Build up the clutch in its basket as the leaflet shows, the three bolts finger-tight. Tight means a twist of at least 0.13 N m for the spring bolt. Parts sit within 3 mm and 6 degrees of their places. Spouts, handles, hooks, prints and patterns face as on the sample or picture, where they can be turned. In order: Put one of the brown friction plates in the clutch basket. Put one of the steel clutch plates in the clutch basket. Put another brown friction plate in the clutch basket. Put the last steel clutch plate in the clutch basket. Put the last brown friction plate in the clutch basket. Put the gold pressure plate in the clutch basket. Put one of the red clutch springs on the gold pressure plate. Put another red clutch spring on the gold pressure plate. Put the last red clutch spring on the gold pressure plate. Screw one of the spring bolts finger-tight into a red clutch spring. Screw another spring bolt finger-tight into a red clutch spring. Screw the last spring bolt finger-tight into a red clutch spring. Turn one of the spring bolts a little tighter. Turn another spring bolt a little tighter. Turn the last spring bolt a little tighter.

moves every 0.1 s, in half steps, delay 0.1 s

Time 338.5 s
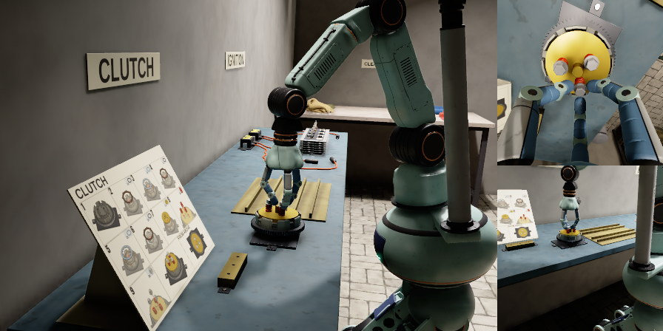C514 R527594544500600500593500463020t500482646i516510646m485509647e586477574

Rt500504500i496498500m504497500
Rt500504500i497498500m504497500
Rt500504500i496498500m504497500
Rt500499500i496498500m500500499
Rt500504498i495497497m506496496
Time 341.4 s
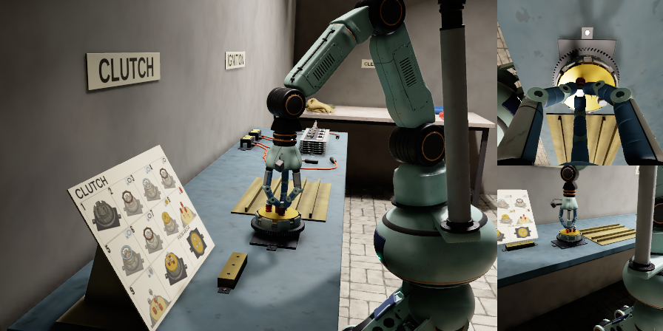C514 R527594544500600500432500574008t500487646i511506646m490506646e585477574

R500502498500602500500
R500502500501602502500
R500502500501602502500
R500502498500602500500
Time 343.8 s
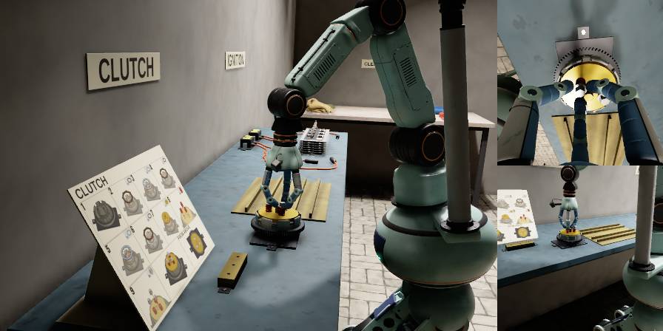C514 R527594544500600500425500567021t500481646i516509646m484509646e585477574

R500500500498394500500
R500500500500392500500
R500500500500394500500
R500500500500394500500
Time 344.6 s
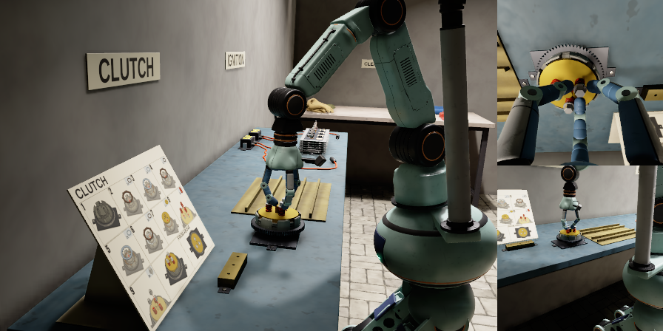C514 R527594544500600500436500423022t500481646i516510646m484509646e586477574

R500500500500396498500
R500500500500394498500
R500500500500394500500
R500500500500396500500
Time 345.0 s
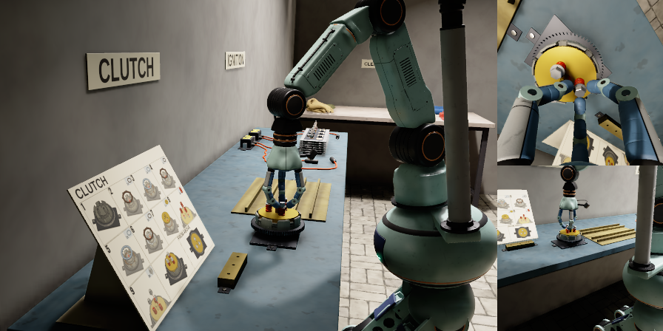C514 R527594544500600500510500401022t500481646i516510646m484509646e585477574

R500500500500394500500
R500500500498394500500
R500500500498404500500
R500500500500416500500
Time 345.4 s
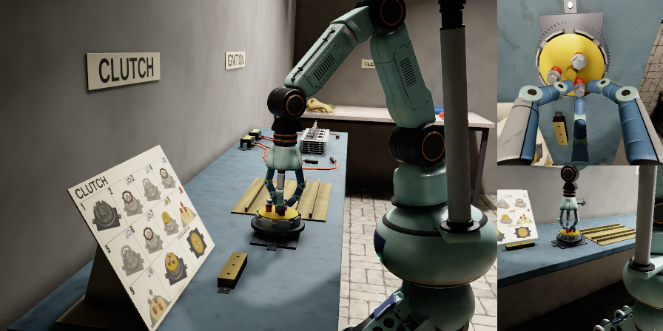C514 R527594544500600500577500437022t500481646i516510646m484509646e585477574

R500500500500450500500
R500500500500484500500
hold
hold
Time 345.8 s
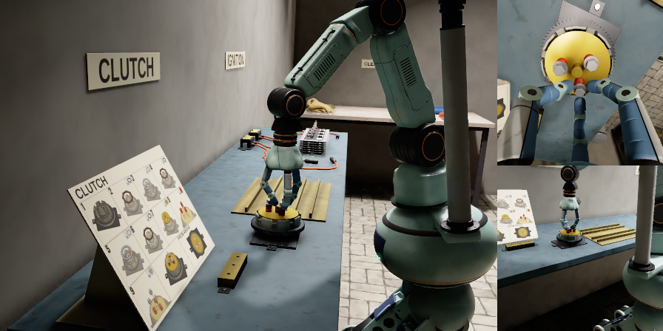C514 R527594544500600500593500464022t500481646i516510646m484509646e585477574

Rt500504500i497498500m503498500
hold
Rm503498500
Rt500504500i497498500m504498500
Rt500504500i497498500
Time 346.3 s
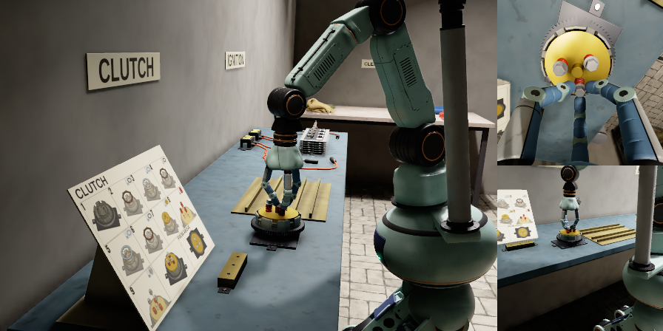C514 R527594544500600500593500463015t500485646i514508646m486508646e585477574

Rt500504500i497498500m504498500
Rt500499500i496498500m499500500
Rt500503498i497498498m503498498
Rt500508496i492495495m509494495
Rt500510495i490494493m512493493
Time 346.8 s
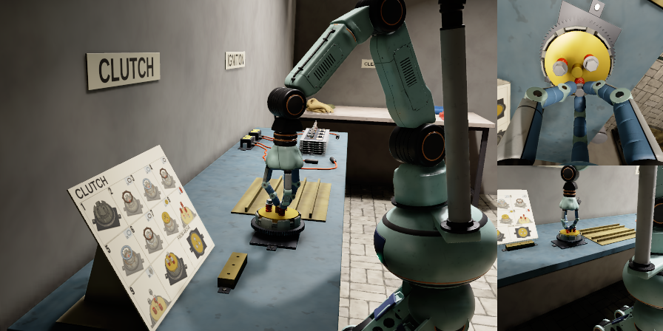C514 R527594544500600500593500463011t500486646i511507646m488507646e585477574

R500500500500506500500i490494494m511494494
R500500500500530500500
R500500500500558500500
R500500500500582500500
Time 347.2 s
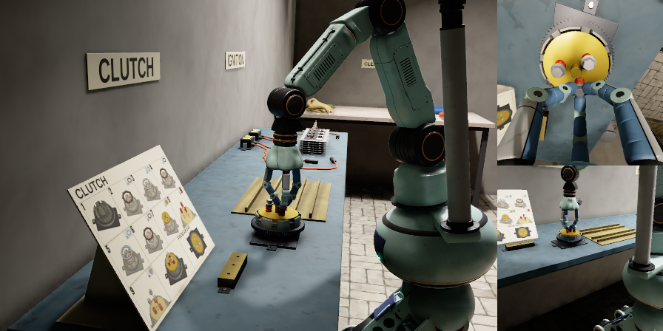C514 R527594544500600500586500450009t500487646i511506646m489506646e585477574

R500500500502598500500t500509496i490494494m511494494
R500500500502602500500t500511495i488493493m512493493
R500500500500602500500t500512494i487492492m514492492
R500500500500602500500i486492491m514491491
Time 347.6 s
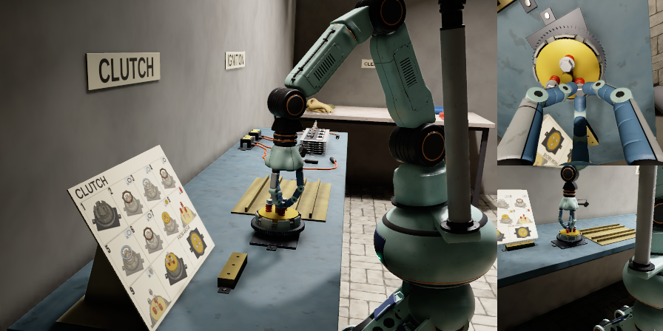C514 R527594544500600500522500402009t500487646i511506646m489506646e585477574

R500500498500602500500t500512494
R500500498500604500500
R500500500500604500500
R500500500500604500500
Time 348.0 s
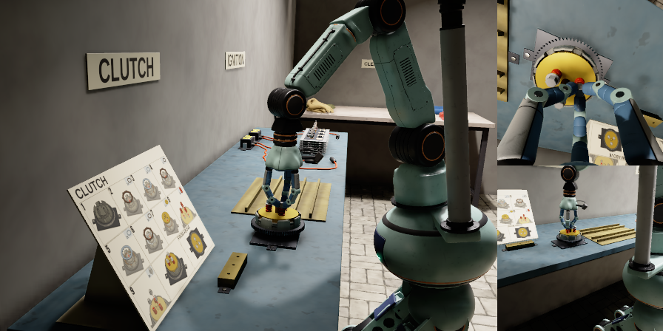C514 R527594544500600500456500410008t500487646i510506645m489506646e585477574

R500500500500602500500
R500500500500602500500
R500500500500602498500
R500500500500602498500
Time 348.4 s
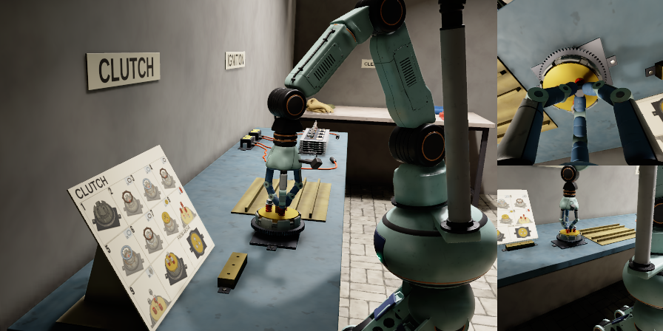C514 R527594544500600500406500467008t500488646i510506645m489506646e585477574

R500500500500604500500
R500500500502604500500
R500500500502602500500
R500500500500602500500
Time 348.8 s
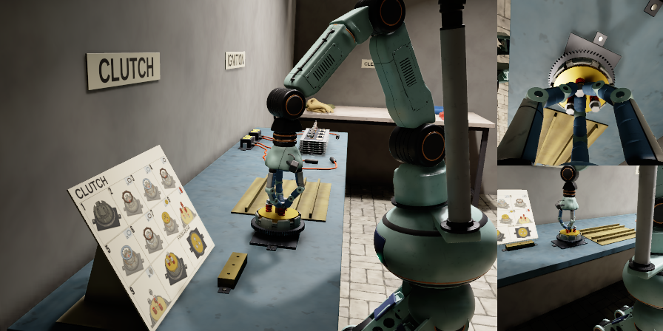C514 R526594544500600500409500542008t500488646i510506645m489506646e585477574

R500500500500604502500
R500500500500602500500
R500500500500604500500
R500500500502604500500
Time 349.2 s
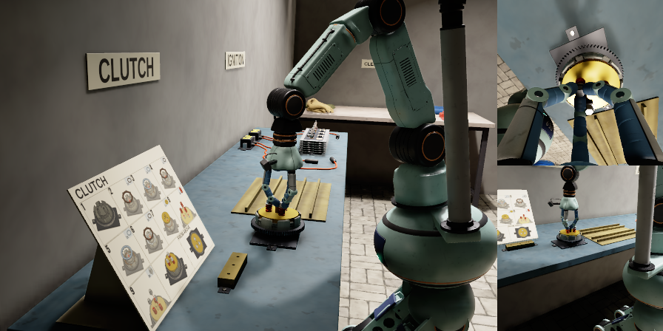C514 R527594544501600500466500594008t500488646i510506645m489506646e585477574

R500500500502602500500
R500500500500602500500
R500500500500602502500
R500500500501594502500
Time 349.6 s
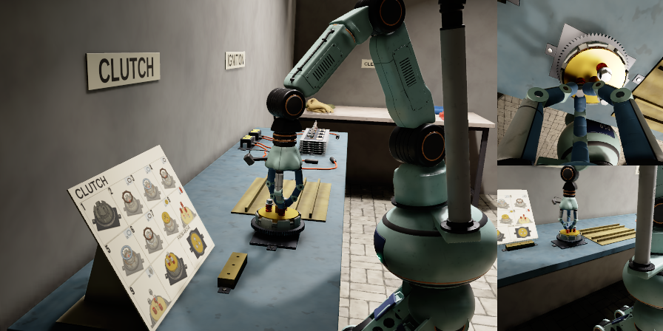C514 R527594544500600500550500587008t500488646i510506645m489506646e585477574

R500500498500580500500
R500500500500548500500
R500500500500516500500
hold
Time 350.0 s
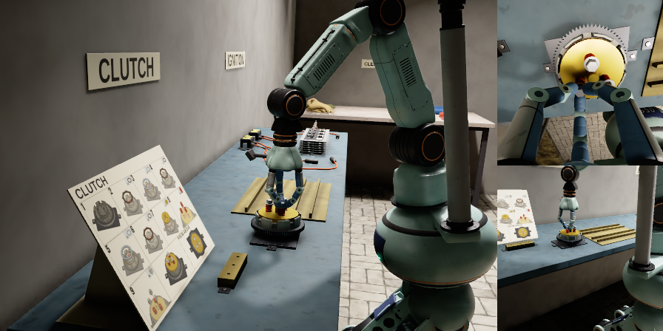C514 R527594544500600500578500562008t500488646i510506645m489506646e585477574

hold
R500500500500486500500t500506497i493495496m507495496
R500500500500468500500t500501500i500500501m501500500
R500500500500438500500t500498500i502501500m498501500
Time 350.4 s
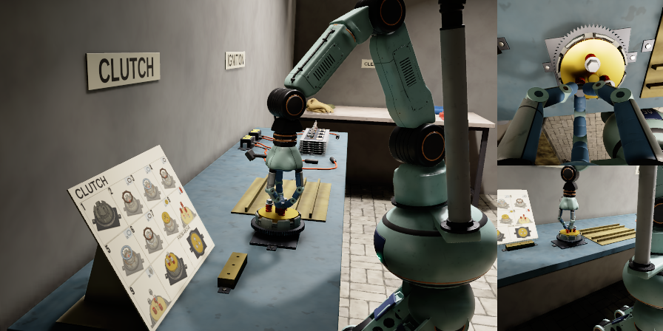C514 R527594544500600500574500567009t500487646i510507645m489506646e585477574

R500500500500410500500t500496500i504502500m497503500
R500502500500396500500t500496499m497502499
R500500500500394500500t500497500m498502500
R500500500500394500500t500498500
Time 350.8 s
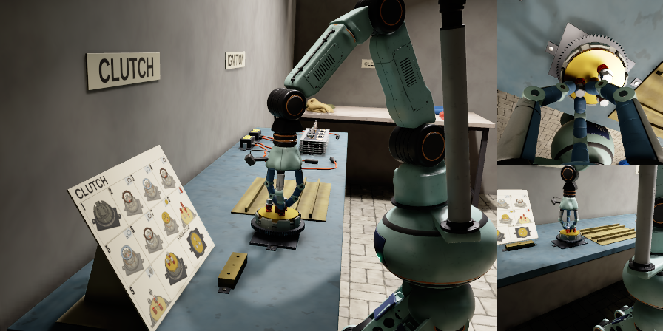C514 R527594544500600500516500599017t500483646i514509646m486508645e585477574

R500500500498396500500i502501501m499501501
R500500500498394500500t500498501m498501501
R500500500500396500500
R500500500500394500500t500499500i501500500
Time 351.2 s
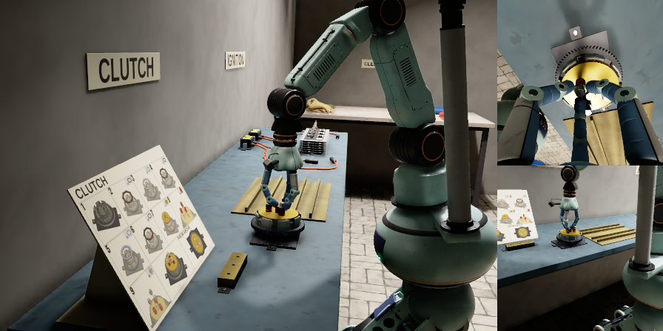C514 R527594544500600500441500580020t500482647i515510646m484509646e585477574

R500500500500394500500i501500500
R500500500500392500500
R500500500500396498500
R500500500500394498500
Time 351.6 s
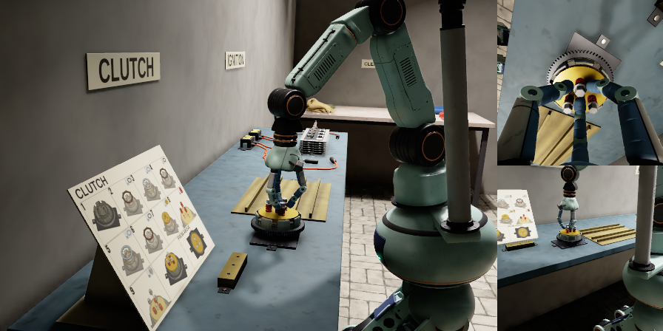C514 R527594544500600500401500513022t500481646i516510647m484509647e585477574

R500500500498394500500
R500500500498394500500
R500500500500394500500
R500500500500394500500
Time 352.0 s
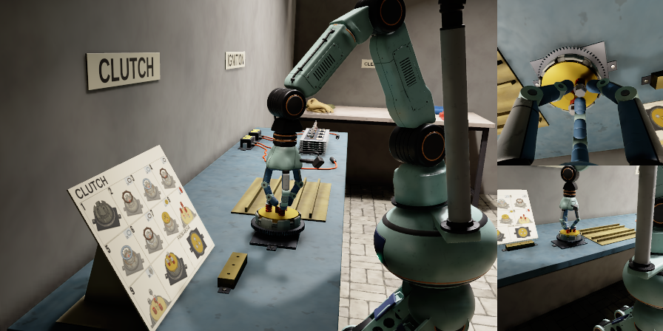C514 R527594544500600500428500431022t500481646i516510647m484509647e585477574

R500500500500394500500
R500500500500396500500
R500500500500396500500
R500500500500394500500
